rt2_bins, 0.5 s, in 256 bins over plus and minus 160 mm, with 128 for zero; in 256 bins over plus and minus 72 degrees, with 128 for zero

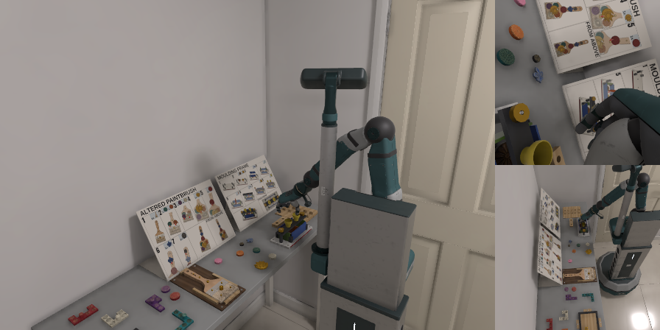R 120 437 145, 36 14 -92, -35 94 0, 43, tips 15 7 124, 15 88 126, 7 43 74. Base. Camera -1093 -298 870, 74 59 -33, 61 -79 -3

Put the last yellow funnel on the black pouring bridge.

0 128 127 173 128 128 128 131 128 128 128 128 128 128 128 128 128 128 128 128
